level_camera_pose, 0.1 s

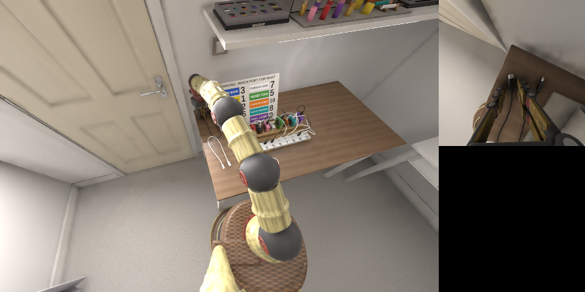R -127 796 719, 0 100 0, 73 0 68, 27. Base. Camera 817, 0 86 51, 100 0 0
R468699430500600500573500568027 B500500500

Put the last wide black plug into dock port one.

R468700429504600503573495568024
